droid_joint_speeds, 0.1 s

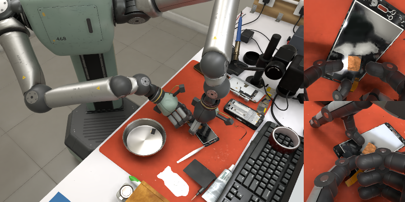R joints 60 -15 -77 83 -40 -39 151, 417 406 17, 25 77 -59, 96 -16 21, 0, tips 0 0 145, 23 11 108, 0 12 108, -23 11 108. L joints -37 123 21 107 -63 24 -97, 453 432 4, -7 -7 -100, 71 -71 0, 29, tips 0 24 129, 23 -102 130, 0 -22 131, -23 -103 129. Torso joints 533. Camera 920 203 738, -64 7 -77, 11 99 0

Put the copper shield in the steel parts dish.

[0.00, 0.00, 0.00, -0.01, 0.00, 0.00, 0.00, 1.00, 0.000, 0.000, 0.000, 0.000, 0.000, 0.000, 0.000, 0.000, 0.000, 0.000, 0.000, 0.000, -0.02, 0.01, 0.01, 0.01, 0.02, -0.01, 0.02, 0.77, 0.000, -0.011, -0.002, 0.000, 0.000, 0.000, 0.000, 0.011, -0.002, 0.000, 0.000, 0.000, -0.001]
